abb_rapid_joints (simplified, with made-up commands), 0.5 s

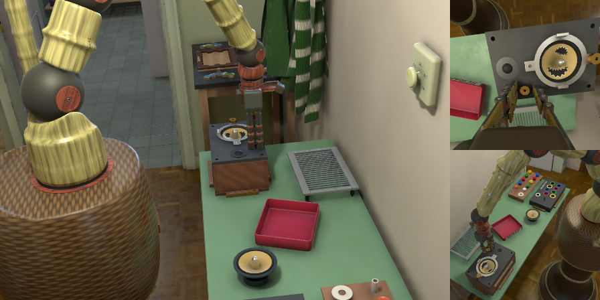R joints -32 33 33 83 0 30 -135, 537 321 146, 0 1 -100, 22 98 1, 37. Torso joints 371. Base. Camera 187 -1089 956, 15 85 -50, 97 -22 -7
MoveAbsJ [-32.2,33.2,33.3,82.7,0.4,30.2,-135.5], v10, fine, tool0;
g_MoveTo 36.8;
Set_torso [370.9];
Set_base [0.0,0.0,0.0];

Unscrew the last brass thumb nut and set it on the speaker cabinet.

MoveAbsJ [-32.3,31.5,32.8,83.6,0.3,31.6,-125.3], v20, fine, tool0;
g_MoveTo 36.5;
Set_base [0.1,0.1,0.0];
